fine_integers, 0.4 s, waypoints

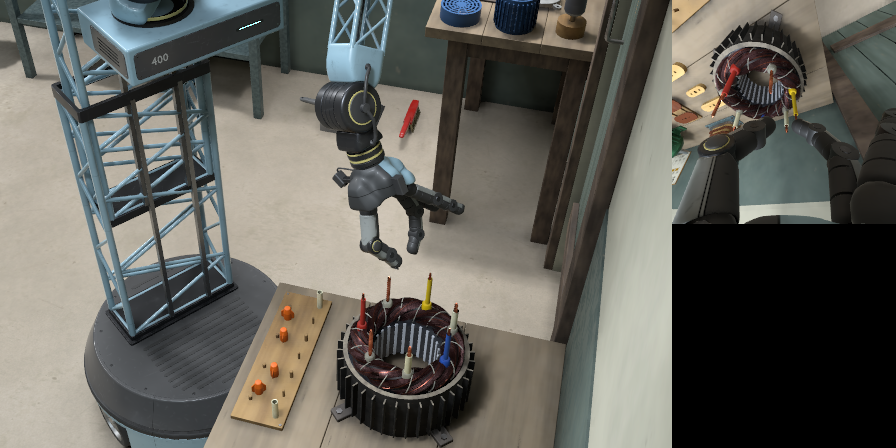R 713 89 1079, 43 11 -89, -13 99 6, 21, tips 0 -24 176, 30 124 158, 0 21 178, -30 125 157. Base. Camera 1484 -677 2140, -57 46 -68, 62 78 1
71284,8898,107867,-1534,26796,1198,2108,0,-2358,17594,3034,12420,15751,0,2080,17824,-3034,12461,15710,0,0,0

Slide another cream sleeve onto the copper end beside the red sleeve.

59199,5693,106330,-1080,26941,1030,2126,0,-2398,17587,3034,12463,15726,0,2172,17807,-3034,12448,15735,8,0,1
